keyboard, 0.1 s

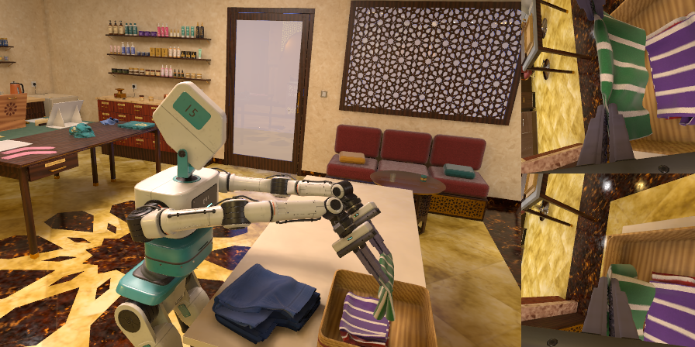R 394 620 974, 58 67 -46, -65 72 23, 4. L 450 618 1137, 51 64 -58, -65 72 23, 4. Base. Camera 857, 1 30 95, 100 -5 0

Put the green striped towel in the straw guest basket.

R> d5 f10 s2 k1 l1 z2 L> d7 f9 s3 k1 l1 x3
